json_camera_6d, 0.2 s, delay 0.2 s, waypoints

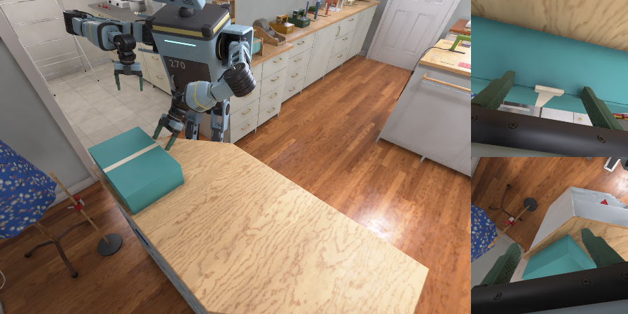R -522 -343 1158, -15 80 59, 95 -4 30, 91. L -342 -68 1073, -50 85 16, 69 50 -53, 100. Base. Camera 818, 0 -71 -70
{"right": {"position": [-0.522, -0.343, 1.158], "rotation": [-0.262, -0.602, 0.754, 0.953, -0.041, 0.299], "gripper": 0.091}, "left": {"position": [-0.342, -0.068, 1.073], "rotation": [0.526, 0.154, 0.836, 0.690, 0.498, -0.526], "gripper": 0.100}, "base": [0.000, 0.000, 0.000]}

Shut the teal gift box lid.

{"right": {"position": [-0.522, -0.342, 1.157], "rotation": [-0.262, -0.602, 0.754, 0.954, -0.042, 0.298], "gripper": 0.100}, "left": {"position": [-0.342, -0.068, 1.073], "rotation": [0.529, 0.153, 0.835, 0.686, 0.502, -0.527], "gripper": 0.100}, "base": [0.000, 0.000, 0.000]}
